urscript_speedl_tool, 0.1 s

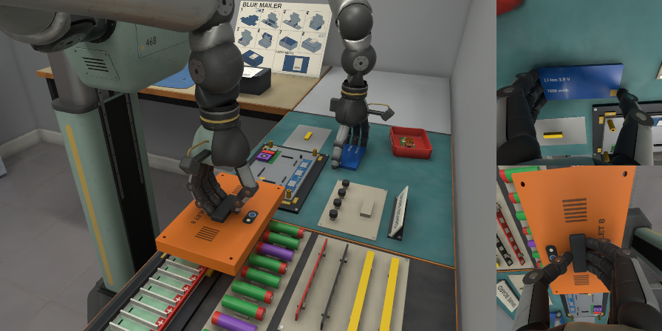R -43 374 521, 1 100 0, -91 1 41, 18, tips 0 -19 145, 23 17 146, 0 17 146, -23 17 146. L 245 451 845, 0 100 0, -55 0 -83, 116, tips 0 70 145, 23 -67 147, 0 -64 146, -23 -61 146. Base. Camera 467, -1 50 86, 100 1 0

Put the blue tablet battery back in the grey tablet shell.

speedl(in_tool([0.000, 0.000, 0.000, 0.00, 0.00, 0.00]), a=5) # right
rq_move(248) # right
set_thumb([0.000, 0.000, 0.000]) # right
set_index([0.000, 0.000, 0.000]) # right
set_middle([0.000, 0.000, 0.000]) # right
set_ring([0.000, 0.000, 0.000]) # right
speedl(in_tool([0.001, -0.006, -0.015, 0.00, 0.00, 0.00]), a=5) # left
rq_move(51) # left
set_thumb([0.000, 0.000, 0.000]) # left
set_index([0.000, 0.000, 0.000]) # left
set_middle([0.000, 0.000, 0.000]) # left
set_ring([0.000, 0.000, 0.000]) # left
set_base([0.000, 0.000, 0.00])
